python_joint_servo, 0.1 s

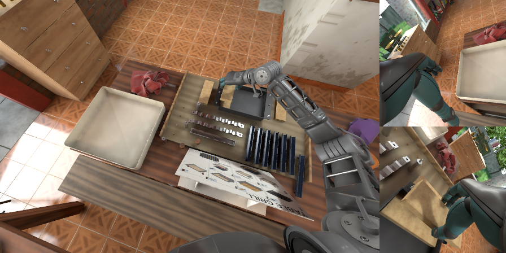R joints 31 53 -31 93 68 -57 -46, 608 -337 969, 29 -19 -94, 54 84 0, 51, tips 15 14 124, 23 80 126, 6 80 125, -10 43 56. L joints 1 66 37 120 72 -98 15, 422 477 1227, 0 0 -100, -100 0 0, 96, tips 15 12 123, 21 -106 124, 4 -106 125, -13 -107 122. Torso joints 503. Base. Head -15 68. Camera 215 -15 1562, 36 -10 -93, -26 -97 0
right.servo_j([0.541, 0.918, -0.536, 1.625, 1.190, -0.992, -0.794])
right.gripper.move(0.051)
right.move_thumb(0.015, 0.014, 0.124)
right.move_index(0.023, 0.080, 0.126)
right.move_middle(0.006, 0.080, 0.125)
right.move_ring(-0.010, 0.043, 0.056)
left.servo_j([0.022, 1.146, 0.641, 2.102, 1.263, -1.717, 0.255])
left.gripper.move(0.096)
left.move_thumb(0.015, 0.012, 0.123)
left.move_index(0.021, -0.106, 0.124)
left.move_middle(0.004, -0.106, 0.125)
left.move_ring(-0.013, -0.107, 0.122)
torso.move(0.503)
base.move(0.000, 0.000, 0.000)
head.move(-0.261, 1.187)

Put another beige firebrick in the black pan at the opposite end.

right.servo_j([0.416, 1.058, -0.453, 1.679, 1.318, -0.945, -0.865])
right.gripper.move(0.036)
right.move_thumb(0.017, 0.044, 0.117)
right.move_index(0.023, 0.064, 0.123)
right.move_middle(0.006, 0.065, 0.122)
right.move_ring(-0.010, 0.042, 0.056)
left.servo_j([0.022, 1.148, 0.639, 2.102, 1.262, -1.716, 0.256])
